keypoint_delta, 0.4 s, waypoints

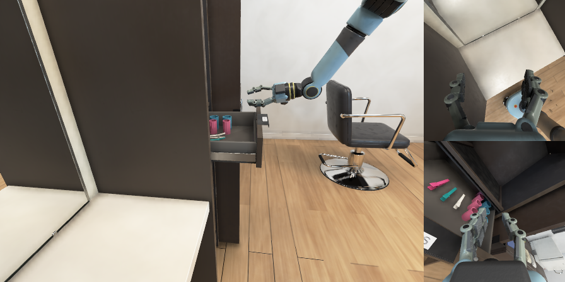R 145 211 889, -95 17 26, 2 -81 58, 33. L -295 125 36, -37 85 37, 65 -4 76, 104. Camera 1244, -2 41 91, 100 5 0

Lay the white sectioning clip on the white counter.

R435493514525545510519564519 L500500500501499499501500500
